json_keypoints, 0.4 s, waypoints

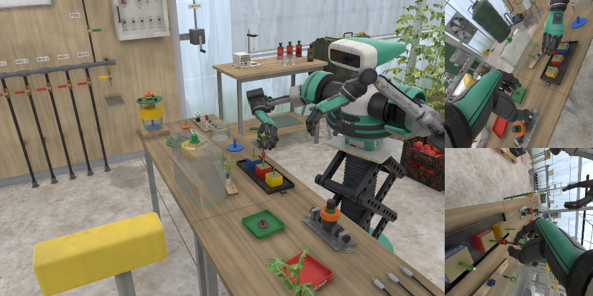R 501 -142 140, 56 10 -82, -16 99 1, 30, tips 26 32 123, 21 61 125, 4 93 125, -12 94 122, -27 93 108. L 496 141 279, 7 -1 -100, -64 76 -5, 58, tips 15 -10 125, 21 -83 126, 4 -83 126, -12 -84 122, -28 -85 109. Base. Camera 1436 803 743, -56 -72 -42, -78 63 -5
{"right": {"points": [434.4, -154.7, 239.0, 505.5, -166.8, 139.9, 497.4, -117.7, 140.6], "thumb": [26.1, 32.3, 123.5], "index": [21.0, 61.0, 125.2], "middle": [4.0, 93.1, 125.1], "ring": [-12.5, 94.1, 121.8], "little": [-27.1, 93.1, 107.8]}, "left": {"points": [487.3, 141.8, 398.6, 471.1, 170.4, 276.8, 520.9, 111.1, 281.0], "thumb": [15.0, -10.5, 124.5], "index": [21.2, -82.9, 125.6], "middle": [4.0, -83.3, 125.7], "ring": [-12.4, -83.8, 122.0], "little": [-27.7, -85.5, 109.2]}, "base": [0.0, 0.0, 0.000]}

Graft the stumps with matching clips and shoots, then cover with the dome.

{"right": {"points": [434.4, -154.7, 239.0, 506.9, -175.5, 139.8, 496.0, -109.0, 140.8], "thumb": [21.6, 15.9, 124.5], "index": [20.5, 65.7, 124.7], "middle": [4.1, 93.3, 125.1], "ring": [-12.4, 94.3, 121.8], "little": [-27.2, 94.0, 107.4]}, "left": {"points": [487.3, 141.8, 398.7, 471.1, 170.4, 276.9, 520.8, 111.1, 281.1], "thumb": [14.7, -10.1, 124.7], "index": [21.2, -83.1, 125.6], "middle": [3.9, -83.4, 125.7], "ring": [-12.5, -84.0, 122.0], "little": [-27.7, -86.1, 109.1]}}
